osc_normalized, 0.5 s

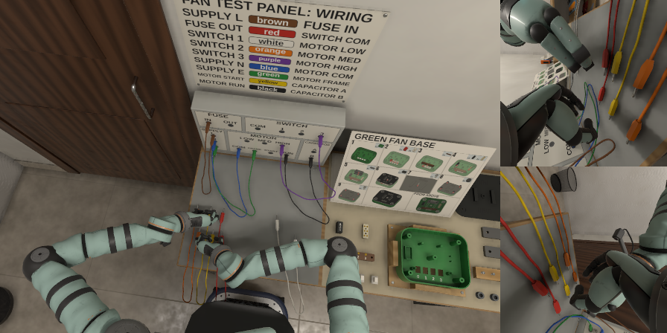R 372 141 64, 65 1 -76, -1 100 0, 10, tips 14 23 90, 15 56 91, 5 37 62. L 453 171 63, 64 -1 -77, 2 100 0, 10, tips 14 -23 90, 14 -56 91, 6 -37 62. Base. Camera 223 -11 1146, 35 5 -93, 14 -99 0

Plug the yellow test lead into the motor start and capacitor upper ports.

[-0.007, 0.015, -0.018, 0.000, 0.000, 0.000, 0.74, 0.000, 0.000, 0.000, 0.000, 0.000, 0.000, 0.000, 0.000, 0.000, -0.003, -0.009, -0.015, -0.001, -0.005, 0.000, 0.75, 0.000, 0.000, 0.000, 0.000, 0.000, 0.000, 0.000, 0.000, 0.000, 0.000, 0.000, 0.000]
